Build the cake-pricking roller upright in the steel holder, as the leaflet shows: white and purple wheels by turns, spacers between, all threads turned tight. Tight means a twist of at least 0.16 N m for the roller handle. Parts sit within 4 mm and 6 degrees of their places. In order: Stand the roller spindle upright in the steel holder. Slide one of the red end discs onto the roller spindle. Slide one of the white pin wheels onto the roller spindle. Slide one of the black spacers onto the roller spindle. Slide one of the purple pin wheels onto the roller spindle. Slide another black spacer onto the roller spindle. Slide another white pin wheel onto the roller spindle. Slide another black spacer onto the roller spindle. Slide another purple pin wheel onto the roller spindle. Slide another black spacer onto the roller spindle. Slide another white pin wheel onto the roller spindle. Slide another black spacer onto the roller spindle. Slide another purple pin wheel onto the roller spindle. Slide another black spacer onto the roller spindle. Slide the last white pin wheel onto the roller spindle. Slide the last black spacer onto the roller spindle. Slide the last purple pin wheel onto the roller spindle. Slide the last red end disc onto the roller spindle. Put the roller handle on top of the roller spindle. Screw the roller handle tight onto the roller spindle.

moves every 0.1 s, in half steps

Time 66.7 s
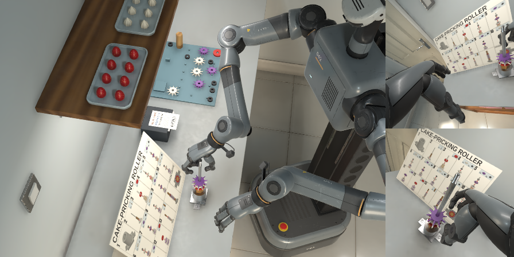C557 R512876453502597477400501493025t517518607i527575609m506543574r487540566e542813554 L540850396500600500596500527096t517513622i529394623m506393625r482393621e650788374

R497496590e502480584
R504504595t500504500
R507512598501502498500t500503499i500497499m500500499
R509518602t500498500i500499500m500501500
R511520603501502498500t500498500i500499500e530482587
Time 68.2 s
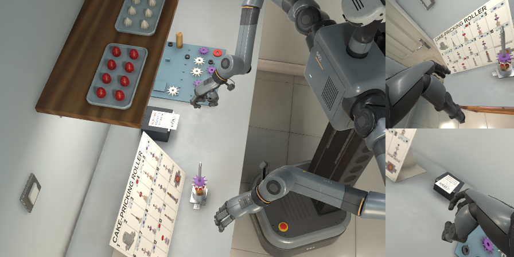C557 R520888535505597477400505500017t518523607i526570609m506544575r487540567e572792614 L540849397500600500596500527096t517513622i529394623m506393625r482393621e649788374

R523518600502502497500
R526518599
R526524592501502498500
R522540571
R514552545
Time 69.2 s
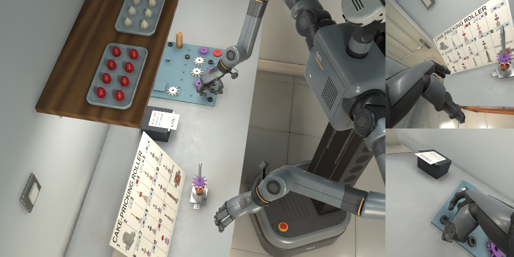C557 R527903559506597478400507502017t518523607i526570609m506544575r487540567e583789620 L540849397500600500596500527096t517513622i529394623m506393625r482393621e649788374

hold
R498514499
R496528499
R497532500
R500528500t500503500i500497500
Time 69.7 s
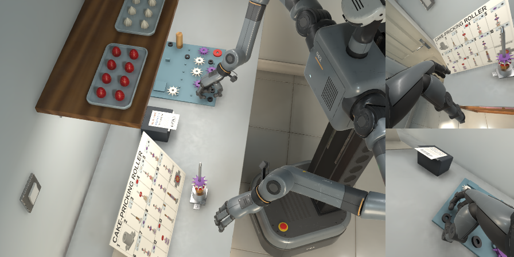C557 R527908559506597478400507502017t518523607i526570609m506544575r487540567e582793619 L540849397500600500596500527096t517513622i529394623m506393625r482393621e649788374

R500516500t500505500i500495500
R500506500
Ri500495500
Ri500495500
Rt500501500i500495500
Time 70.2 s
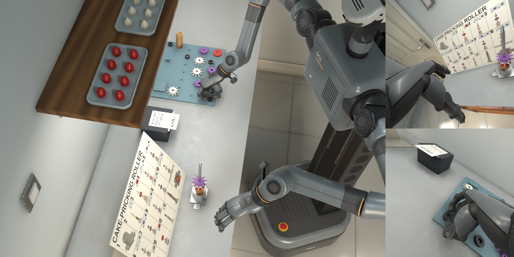C557 R527910559506597478400507502009t518528608i525562609m506544575r487540567e582795619 L540849397500600500596500527096t517513622i529394623m506393625r482393621e649788374

Rt500498500i500499500
R500500500t500501499i500498498m500500499r500500499
Rt500503499i500498498m500500497r500500497
Rt500504499i500497499
Ri500496499m500500497r500500497
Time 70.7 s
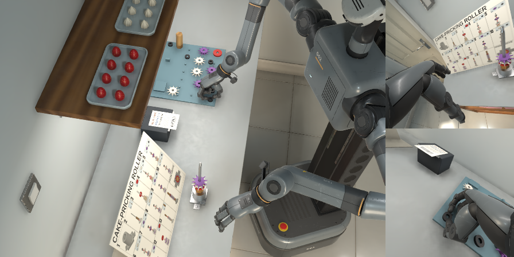C557 R527910559506597478400507502008t517528607i525561609m506544572r487541564e582795619 L540849397500600500596500527096t517513622i529394623m506393625r482393621e649788374

Rt501504499m500500497r500500497
R500490500t501505498i500495498m500500497r500500497
R500476500m500500497r500500497
R500456497m500500497r500500497
R499442492
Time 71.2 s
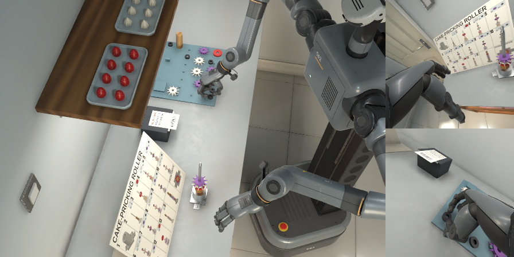C557 R527903559506597478400507502008t517529607i525561609m506544567r487541559e583791620 L540849397500600500596500527096t517513622i529394623m506393625r482393621e649788374

R485436466m500500497r500501498
R473438440
R465444419m500500497r500501498e466496485
R463452412
R461454411
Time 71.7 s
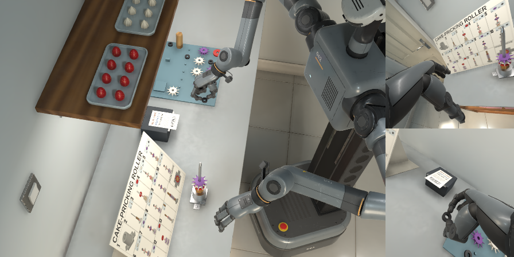C557 R518888540506597478400507502008t517529607i525561609m506544564r487542557e577787617 L540849397500600500596500527096t517513622i529394623m506393625r482393621e649788374

R466454412
R468452409
R472450407
R478448406e443508455
R485448406
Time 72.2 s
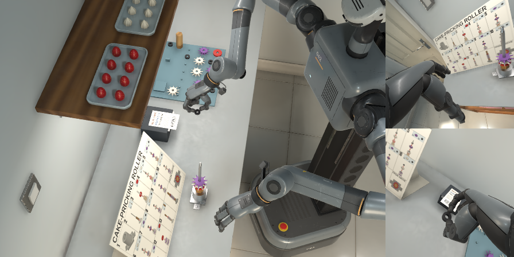C557 R511874516506597478400507502007t517529607i525561609m506544564r487542557e563792607 L540849397500600500596500527096t517513622i529394623m506393625r482393621e649789374

R492448407
R497446408
R501446408500500500500
R505446409
R508444409e455494429
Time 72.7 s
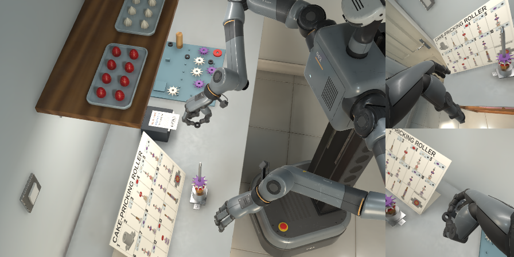C557 R511860490506597478400507502007t517529607i525561609m506544564r487542557e549794591 L540849397500600500596500527096t517513622i529394623m506393625r482393621e649789374

R509444407e457488423
R509446407e461488419
R509446407
R508444409
R507448413
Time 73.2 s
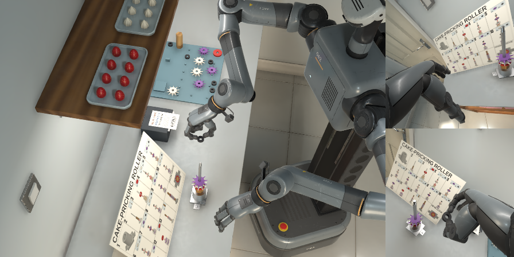C557 R513845465506597479400507502007t517529607i525561609m506544564r487542557e540791569 L540849397500600500596500527096t517513622i529394623m506393625r482393621e649789374

R506464422
R504480431e490490430
R500490443
R498498456498500499500
R500502477
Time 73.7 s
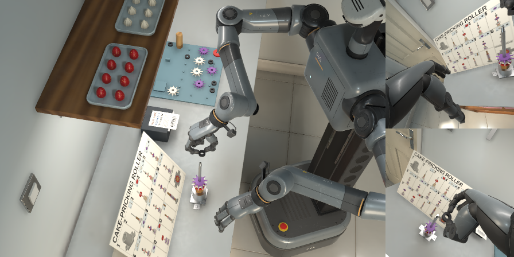C557 R513841449507597479400507502007t517529607i525561609m506544564r487542557e537790552 L540849396500600500596500527096t517513622i529394623m506393625r482393621e650789374

R499500494
hold
hold
R498504486502500504500
R496508472504500508500
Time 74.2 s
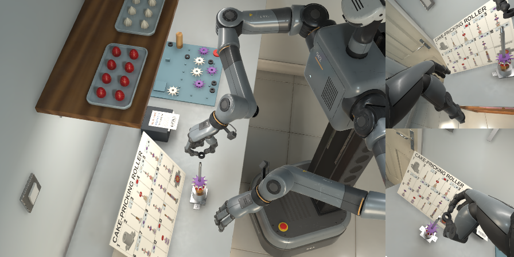C557 R513842447504598479400505502007t517529607i525561609m506544564r487542557e537790550 L540849397500600500596500527096t517513622i529394623m506393625r482393621e649789374

R496514475505500506500
R497520488
R500524497
R500526503
R500526503
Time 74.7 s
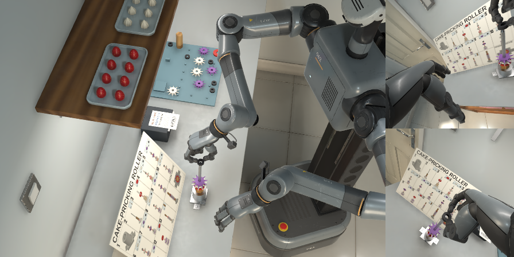C557 R512848445503598481400503502007t517529607i525561609m506544564r487542557e538792545 L540849397500600500596500527096t517513622i529394623m506393625r482393621e650789374

R500526500
R501530498e501508498
R501536498
R500546500497500500500
R499556502
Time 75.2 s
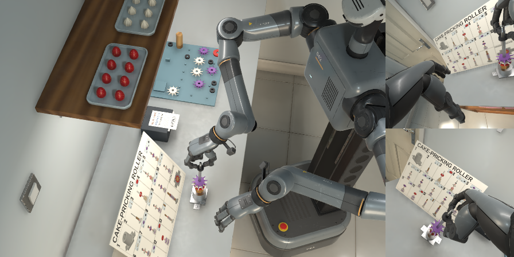C557 R512858445503598480400503502007t517529607i525561609m506544564r487542557e538797545 L540850397500600500596500527096t517513622i529394623m506393625r482393621e649788374

R499564502497500500500
R500568500e506530495
R503568500e506526492
R501562498
R503548500
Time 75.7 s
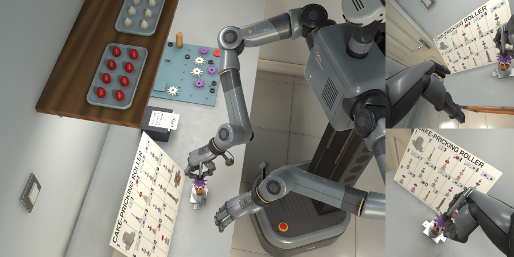C557 R512876445503598480400503502007t517529607i525561609m506544564r487542557e540805543 L540850397500600500596500527096t517513622i529394623m506393625r482393621e649789374

R500530500t501504499i500496499r500501500
R499516502t500501500i500499500
R500506500t500499500i500501500r500499500
Rt500498500i500502500r500499500
Rt500497500i500503500
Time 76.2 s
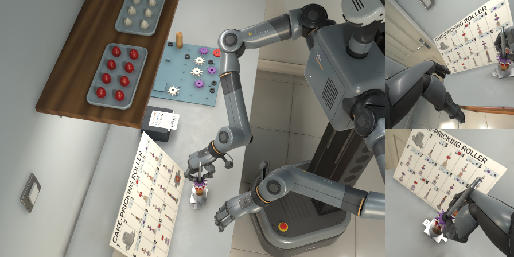C557 R512879445503598479400503502010t517527608i525562609m506544564r487542557e541808543 L540849397500600500596500527096t517513622i529394623m506393625r482393621e649788374

Rt500494501i501507500m500499504r500499504
Rt500496500i500507500m500500506r500499505
Rm500500506r500498506
Rm500500506r500500506
R501492506m500500505
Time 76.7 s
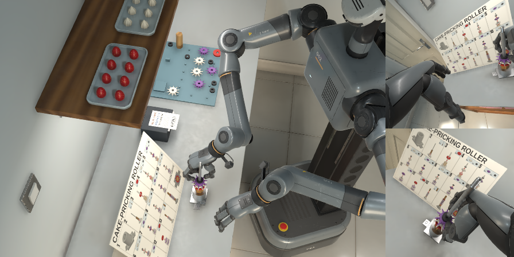C557 R512879445503598479400503502017t517523608i526570609m506544572r487540565e541808543 L540849397500600500596500527096t517513622i529394623m506393625r482393621e649788374

R500480513m500500504
R502474531r500500501
R501478558r500500501e493480557
R502488581500502500500t500495500i500505500e495480576
R499498592500506500500e502486581
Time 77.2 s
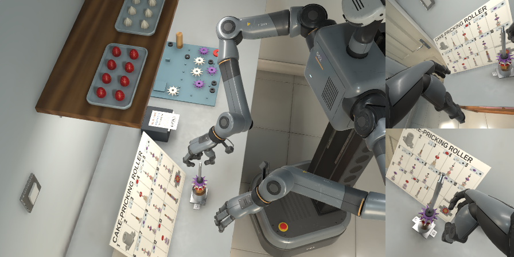C557 R513874459502598479400503503021t517520608i526572609m506544575r487541566e539804555 L540849397500600500596500527096t517513622i529394623m506393625r482393621e650788374

R497504598500510497500e508490583
R496510602500512497500e514490585
R497514605500514500500
R497516605500516500500
R495516606500516500500e530490577
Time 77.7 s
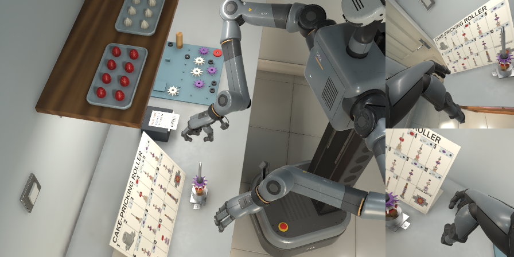C557 R512877487500598478401504516025t517518608i526574609m506544575r487541567e544802578 L540849397500600500596500527096t517513622i529394623m506393625r482393621e649788374

R494514605500516500500e532482574
R495514606501516498500e536482569
R495516606501516498500e540480567
R495516606500516500500
R495514604500516500500
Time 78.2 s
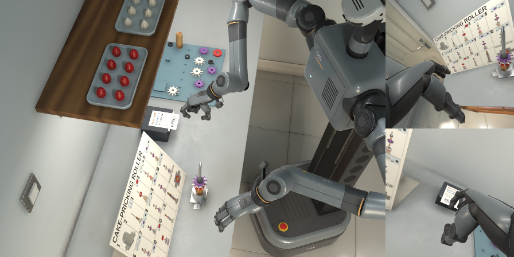C557 R510881515497598478405504530025t517518608i526574609m506544575r487541567e554797597 L540849397500600500596500527096t517513622i529394623m506393625r482393621e649788374

R497514605500516500500
R497514605500516500500
R498514603500516500500e545468543
R499514604500516500500
R501514606500516500500
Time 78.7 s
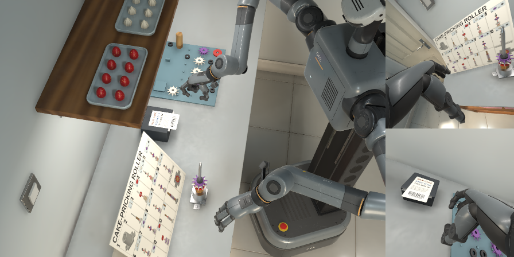C557 R510885544494597478410504544025t517518608i526575609m506544575r487541567e568789611 L540849397500600500596500527096t517513622i529394623m506393625r482393621e650789374

R504516605501516498500
R505516606501516498500
R507514605498516499500
R508514603500516500500
R509514604500516500500
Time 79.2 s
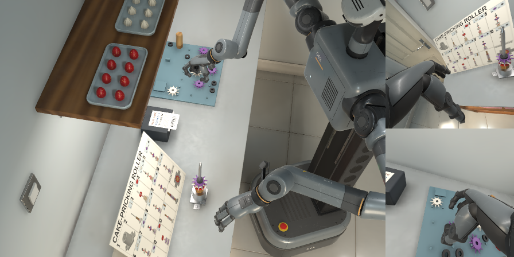C557 R511889572491597479418505557025t517518608i526575609m506544575r487541567e580782618 L540849397500600500596500527096t517513622i529394623m506393625r482393621e649789374

R509514604500514500500
R509514604500514500500
R509522594500514500500
R508540573500512500500
R504550548500508500500
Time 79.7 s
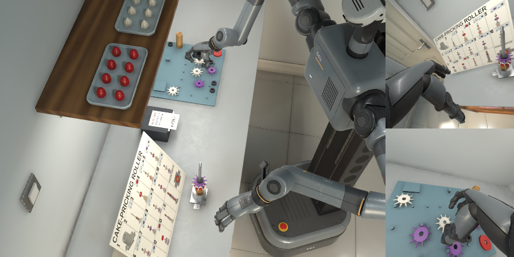C557 R514896597489597480426505567025t517518608i526575609m506544575r487541567e586778620 L540849397499600500596500527096t517513622i529394623m506393625r482393621e649789374

R502548521
R499536504e481520496
hold
R500502497
hold
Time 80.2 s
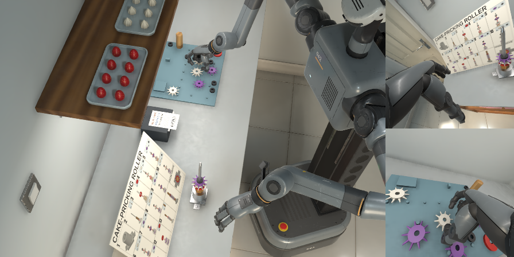C557 R514902598489597480426505567025t517518608i526575609m506544575r487541567e583783619 L540849397500600500596500527096t517513622i529394623m506393625r482393621e649788374

hold
R499514502
R499530502
R500534500
R500528500t501503500i500497500
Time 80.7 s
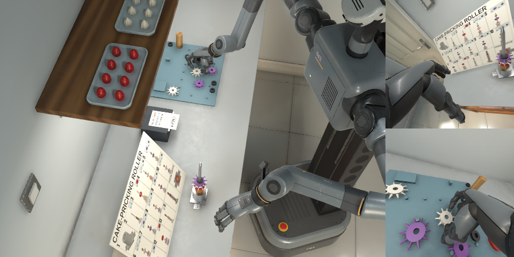C557 R514908598489597480426505567025t517518608i526574609m506544575r487541567e581787619 L540849397500600500596500527096t517513622i529394623m506393625r482393621e649788374

R500516500t500505500i499495500
R500506500i499495500
Rt500503500i500495500
Ri499495500
Rt500502500i499495500
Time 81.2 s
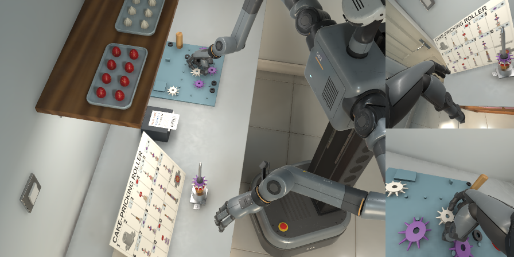C557 R514909598489597480426505567015t517523608i526567609m506544575r487541567e581788619 L540849397500600500596500527096t517513622i529394623m506393625r482393621e649788374

Rt500502500i499495500
Rt500499500i500499500
Rt501501499i500498498m500500499r500500499
Rt501503499i500497498m500500497r500500497
Rt500504499i499496498
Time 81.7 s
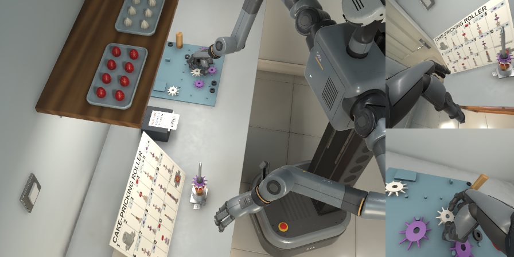C557 R514909598489597480426505567014t518524607i526566609m506544573r487541565e581788619 L540849397500600500596500527096t517513622i529394623m506393625r482393621e649788374

R500500500m500500497r500500497
R500490500i500495499m500500497r500500497
R500476500t500502499m500500497r500500497
R500454497
R497438490500498500500m500500497r500501497
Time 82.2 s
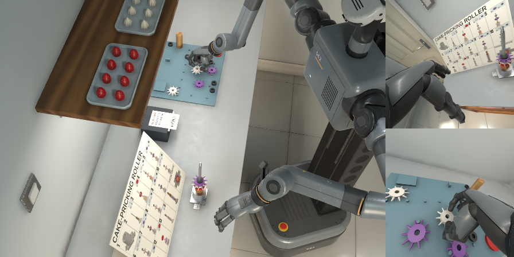C557 R514902598489597480426505567014t517525608i526566609m506544569r487541560e583784619 L540849397500600500596500527096t517513622i529394623m506393625r482393621e649788374

R493436460500492500500
R488442426500488500500
R481450406500486500500m500501498r500501499
R480458400500486500500
R479460397500486500500
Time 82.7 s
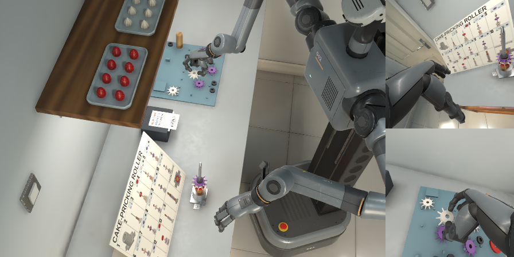C557 R509888576491597479419505558014t517525608i526566610m506545565r487542558e583780619 L540849397500600500596500527096t517513622i529394623m506393625r482393621e649788374

R481460398500486500500
R481460398500486500500e464508485
R480458400500486500500e458508479
R483458400500486500500
R485460399500484500500
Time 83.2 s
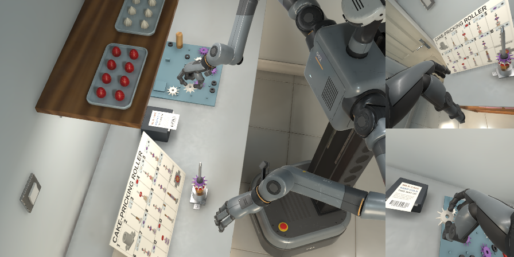C557 R504877548494597478412505547014t517525608i526566610m506545565r487542558e573783614 L540850397500600500596500527096t517513622i529394623m506393625r482393621e649789374

R487458400500484500500
R491458398500486500500
R497458398500486500500e450510460
R501458398500484500500e451502459
R505456396500484500500
